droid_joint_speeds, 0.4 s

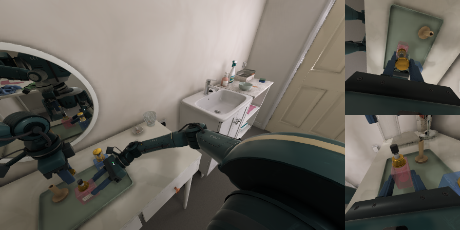R joints 60 25 -92 67 -22 44 -106, 489 40 45, -6 95 -30, 100 6 0, 44. L joints 104 21 -111 88 -75 76 -24, 488 74 165, -1 0 -100, 100 6 -1, 34. Torso joints 382. Base. Camera 99 -56 550, 65 -53 -55, -63 -78 0

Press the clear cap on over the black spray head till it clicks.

[0.00, 0.00, 0.00, 0.00, 0.00, 0.00, 0.00, 0.69, -0.03, -0.05, 0.00, -0.03, -0.01, -0.02, 0.02, 1.00, 0.000, 0.000, 0.000, 0.000]
